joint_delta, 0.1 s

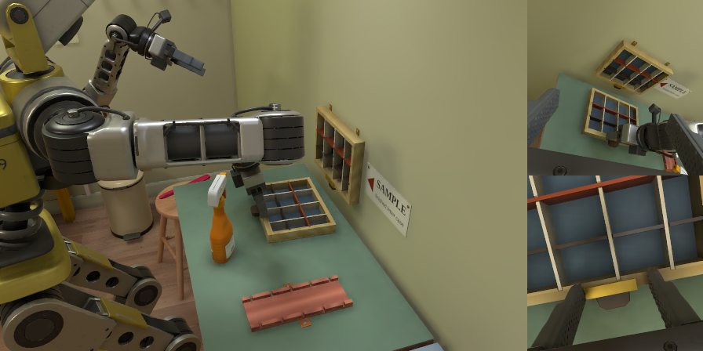R joints 87 28 -112 103 -111 71 104, 438 -113 42, 19 -10 -98, -39 -92 2, 65. L joints 36 38 -10 137 -118 83 42, 432 128 333, 66 -59 -46, -43 -80 41, 110. Torso joints 310. Base. Camera -51 -844 666, 48 70 -52, 81 -58 -3

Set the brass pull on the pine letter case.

R504505505497507500492500 B500500500
